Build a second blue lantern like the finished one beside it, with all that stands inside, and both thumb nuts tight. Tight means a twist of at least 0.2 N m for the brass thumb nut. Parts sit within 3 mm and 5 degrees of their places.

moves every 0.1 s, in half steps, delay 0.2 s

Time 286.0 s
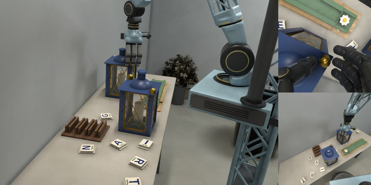C522 R497604616500600500521500402034t500470676i530527678m500527678r470528678e558458555

hold
R501502502
Rt500502500i500499500m500498500r500498500
R501502502t500505500i500495500m500494500r500495500
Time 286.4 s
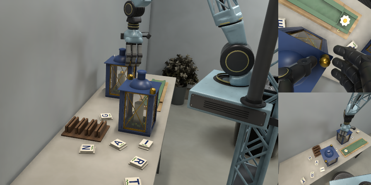C522 R497604615500600500524500403034t500470676i530527678m500527678r470528678e558458555

hold
Rt500505500i500495500m500494500r500495500
Rt500505500i500495500m500499499r500495500
Rt500501500i500501500m500498499r500499500
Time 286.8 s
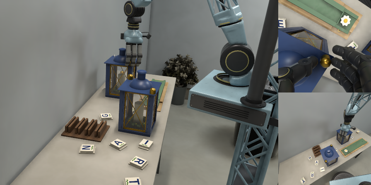C522 R497605616500600500524500403028t500473676i530524678m500525679r470524678e558458556

Rt500509497i500496499m500493498r500496499
Rt500517493i500492497m500488496r500492497
Rt500520491i500490496m500486495r500490496
Rt500517492r500493497
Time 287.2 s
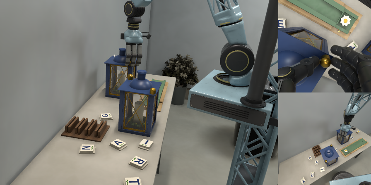C522 R497605616500600500524500403025t500477676i530522678m500524678r470521678e558458556

Rt500517494i500495499m500483495r500495499
Rt500515494i500498500r500498500
Rt500514495r500499500
Rt500512495i500501500m500483495r500501500
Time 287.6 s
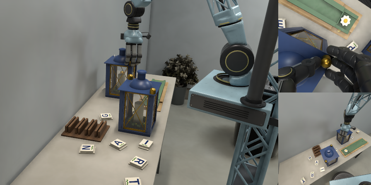C522 R497605616500600500524500403022t500481674i530512674m500526679r470512675e558458556

Rt500510496i500502501m500484495r500502501
Rt500509497m500485496
Ri500502501r500502501
Rt500508497i500502501r500502501
Rt500508497m500486496
Rt500507497m500487496r500502500
Ri500502500r500502500
Rm500488496
hold
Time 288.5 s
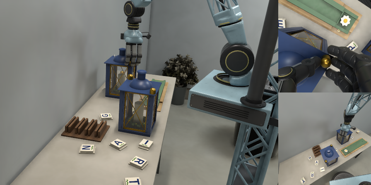C522 R497605616500600500524500403022t500480675i530514676m500525679r470514676e558458556

Rt500509497i500499500m500487496r500499500
R500502500500506500500t500510497
R499500498500514500500t500511496i500498500m500486496r500498500
R499502498500518500500
R502502499500518500500
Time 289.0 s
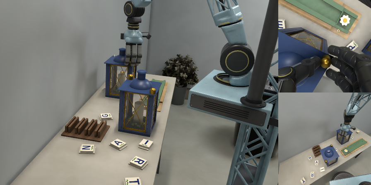C522 R497605616500600500521500402022t500480675i530514676m500525679r470514676e558458556

R502502499500512500500t500510497
Rt500509497i500501500m500488496
Rt500508497r500501500
Rt500507498
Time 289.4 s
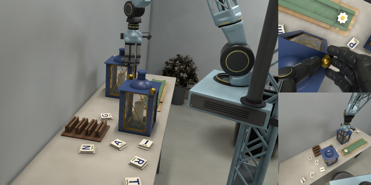C522 R497605616500600500511500401021t500480675i530514676m500524679r470513676e557458555

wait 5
R501502498500508500500
R501502498500516500500
R502502499500520500500
R502502499500518500500
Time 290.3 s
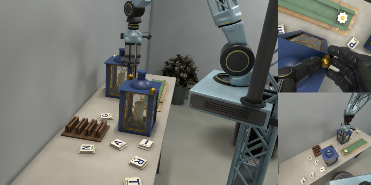C522 R497605616500600500509500400021t500479675i530514676m500524679r470514676e557458555

R502502499500512500500
hold
hold
hold
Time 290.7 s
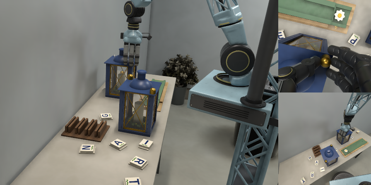C522 R497605616500600501497501400020t500479675i530514676m500523679r470514676e557458554

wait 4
R502500499500510500500
R502500499500516500500
R500500500498520501500
R500500500498518501500t500507498i500501501m500489497
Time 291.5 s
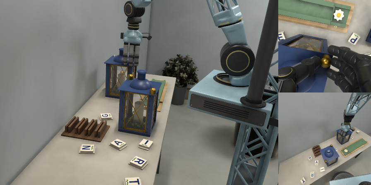C522 R497605616500600501493501400021t500479675i530514676m500523679r470514676e557458554

R500500500500512500500r500501501
hold
hold
Rt500506498m500490497
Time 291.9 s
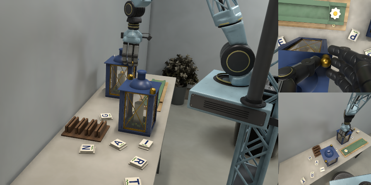C522 R497605616500600500483500402020t500479675i530515677m500523679r470514676e556458553

Rt500505498
Ri500501500m500491497r500501500
Rt500504499
hold
Rt500505499
R500502500500508500500
R500502500500514500500t500506498i500499500m500490497r500499500
R500502500500518500500e491504490
R500502500500518500500
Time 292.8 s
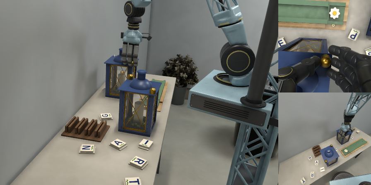C522 R497605616500600500479500402021t500479676i530516677m500523679r470516677e556458553

R500502500500512500500
Rt500505498m500491497r500501500
Ri500501500
Rt500504499
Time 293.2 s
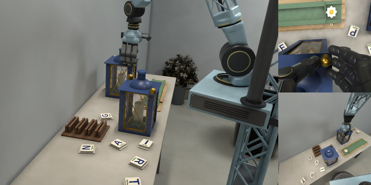C522 R497605616500600500470500405021t500479676i530516677m500523679r470515677e555459552

Rt500505498m500490497
Rt500506498i500499500r500499500
Rt500507498
Rm500489497
hold
Rt500508498i500499500r500499500
Rt500516494i500495498m500485495r500495498
Rt500524489i500491496m500480493r500491496
Rr500491496
Ri500494498m500478493
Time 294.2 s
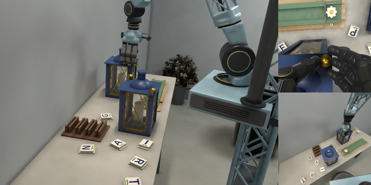C522 R497605616500600501470500405020t500480675i530513676m500523679r470513676e555459552

R501500498500502500500t500522490m500477492
hold
hold
hold
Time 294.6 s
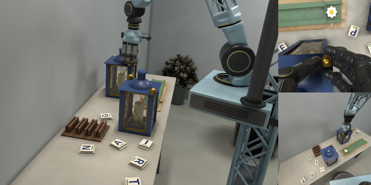C522 R497605616500600500469500405019t500482675i530506673m500524679r470506673e555459552

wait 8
R501500498500506500500
R502500499500512500500
R502500499499514498500
R502500499499514498500
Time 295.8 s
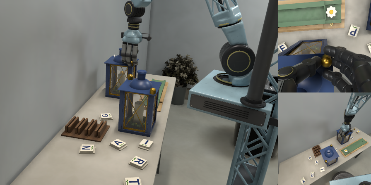C522 R497605616500600500468500405019t500482675i530506673m500524679r470506673e555459552

R502500499502510499500t500520491i500499500m500474491r500499500
hold
hold
R499500498500500500500
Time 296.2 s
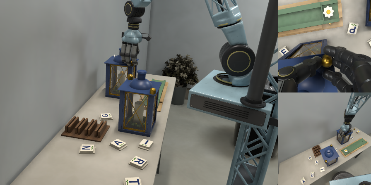C522 R497605617500600500459500409019t500483674i530505673m500525679r470505673e554459551

hold
hold
hold
hold
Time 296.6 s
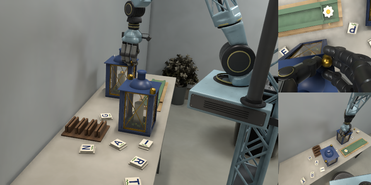C522 R497605617500600500459500409019t500483675i530505673m500525679r470505673e554459552

R501500498502508499500
R501500498502516499500
R501500498500520500500
R502500499500518500500
R502500499502512499500
